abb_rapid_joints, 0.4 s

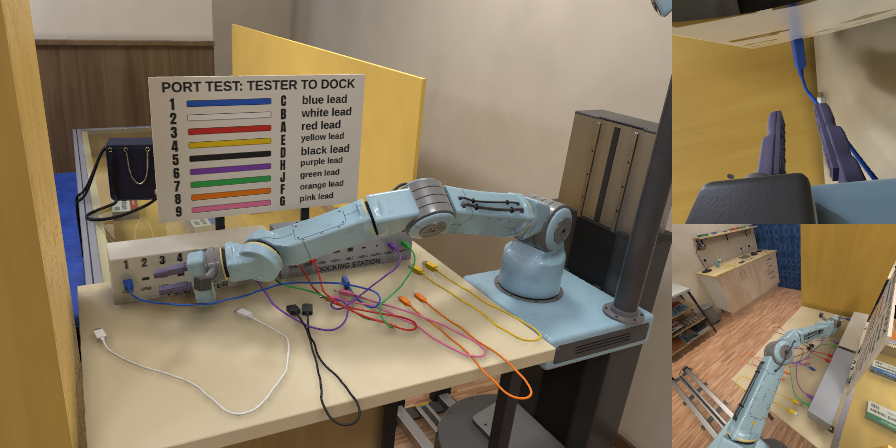R joints -15 71 -40 51 25 -13 107, 935 -46 83, 95 -25 -18, -19 -3 -98, 26. Torso joints 429. Base. Camera 1057 973 599, -39 -84 -38, -91 41 5
MoveAbsJ [-14.5,70.8,-40.2,51.4,25.2,-12.9,106.5], vmax, fine, tool0;
g_MoveTo 26.2;
Set_torso [429.1];
Set_base [0.0,0.0,0.0];

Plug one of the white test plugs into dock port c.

MoveAbsJ [-9.5,59.5,-21.3,59.0,2.9,0.3,95.5], vmax, fine, tool0;
